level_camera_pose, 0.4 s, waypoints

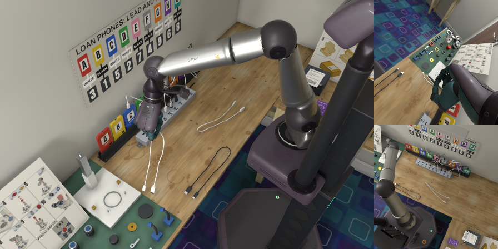R -99 877 711, 11 97 24, -41 26 -87, 0, tips 18 38 107, 20 50 108, 7 45 63, -10 42 56, -22 42 51. Base. Camera 1168, 0 76 65, 100 0 0
R475719428511597524459526413000t500500500i500500500m500500500r500500500l500500500 B500500500

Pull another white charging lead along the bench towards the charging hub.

R475721427511597524459526413000t501514492i502488492l501499500
